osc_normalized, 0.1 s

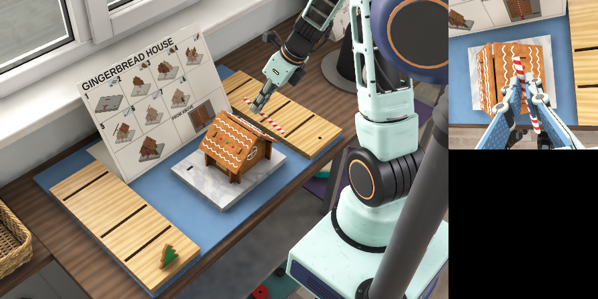R 460 -162 201, 35 19 -92, 16 -98 -14, 8. Base. Camera -178 627 1052, 49 -51 -71, -72 -70 0

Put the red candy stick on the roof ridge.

[0.053, 0.077, 0.009, -0.048, 0.120, -0.047, 0.99, 0.000, 0.000, 0.000]
